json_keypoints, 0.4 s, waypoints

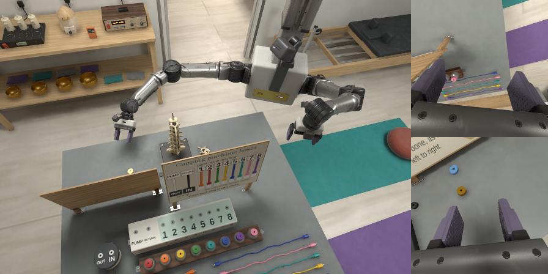R 582 -744 124, 86 1 -51, 1 -100 0, 54. L 560 79 393, 0 0 -100, 0 100 0, 94. Base. Camera 1206 -249 1258, -54 -6 -84, -19 98 5
{"right": {"points": [479.4, -745.3, 185.2, 582.1, -707.4, 123.6, 582.8, -781.6, 123.7]}, "left": {"points": [560.0, 79.4, 512.8, 560.0, 136.3, 392.8, 560.1, 22.3, 392.9]}, "base": [0.0, 0.0, 0.000]}

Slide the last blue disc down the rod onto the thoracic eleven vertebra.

{"right": {"points": [479.7, -744.9, 185.0, 582.3, -706.9, 123.3, 583.0, -781.1, 123.4]}, "left": {"points": [560.1, 79.8, 513.0, 560.1, 136.7, 393.0, 560.2, 22.7, 393.1]}, "base": [104.3, 53.3, -0.006]}
